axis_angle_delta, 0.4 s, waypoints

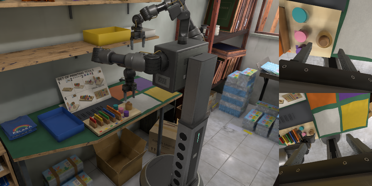R 457 6 490, 0 0 -100, 0 -100 0, 110. L 367 172 129, 0 0 -100, -5 -100 0, 72. Base. Camera -699 1100 895, 64 -62 -46, -69 -72 2

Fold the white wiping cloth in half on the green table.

right position: 0.0 0.0 0.0
left position: -1.5 -3.2 -0.1; rotation: 0.00 0.00 -1.00 26.3
base: 0.0 0.0 0.0
